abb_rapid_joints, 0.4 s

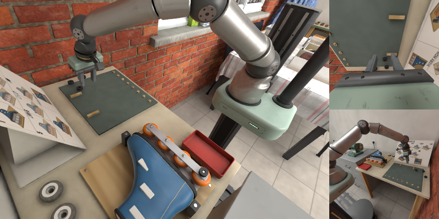R joints 23 56 -33 69 23 52 31, 541 -473 113, 2 -23 -97, 100 9 0, 39. Torso joints 523. Base. Camera 761 102 526, -59 -43 -69, -69 71 14
MoveAbsJ [22.9,56.0,-33.1,68.6,22.6,52.2,31.3], vmax, fine, tool0;
g_MoveTo 39.1;
Set_torso [523.5];
Set_base [0.0,0.0,0.0];

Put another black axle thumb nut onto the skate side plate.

MoveAbsJ [34.1,66.3,-27.8,50.9,22.2,53.1,18.5], vmax, fine, tool0;
Set_base [0.0,0.2,0.0];
